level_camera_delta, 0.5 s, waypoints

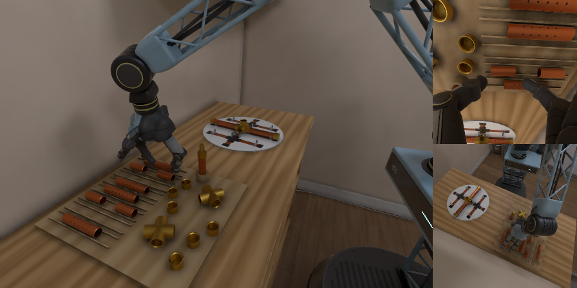R -152 369 585, 8 98 19, -90 -1 43, 61, tips 0 -43 176, 30 124 157, 0 41 178, -30 125 157. Base. Camera 437, 0 47 88, 100 -1 0

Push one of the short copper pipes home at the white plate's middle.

R503532498500501500501t500501500i500500500m500499500r500500500 B500500500
